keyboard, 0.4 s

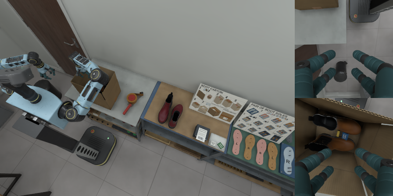R -527 1085 768, 0 100 1, -99 0 12, 40, tips 18 -28 131, 19 28 131, -19 28 131, -19 -27 131. L -834 1090 766, 0 100 0, -43 0 -90, 29, tips 18 23 131, 19 -22 131, -19 -23 131, -19 22 131. Base. Camera 1482, 0 89 45, 100 0 0

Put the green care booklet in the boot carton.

R> d8 f6 s30 q24 x13 thumb 0 4 0 index 0 -6 -1 middle 0 -5 -1 ring 0 5 -1
